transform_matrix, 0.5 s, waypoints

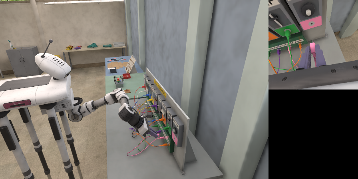R 689 -477 246, 69 -15 -71, -20 -98 0, 13. Base. Camera 375 -1157 879, 26 87 -42, 95 -30 -4
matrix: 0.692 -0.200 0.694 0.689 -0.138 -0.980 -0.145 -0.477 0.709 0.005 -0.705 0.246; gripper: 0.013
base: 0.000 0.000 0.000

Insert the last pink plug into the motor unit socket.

matrix: 0.696 -0.136 0.705 0.744 -0.097 -0.991 -0.096 -0.498 0.712 -0.002 -0.702 0.214; gripper: 0.000
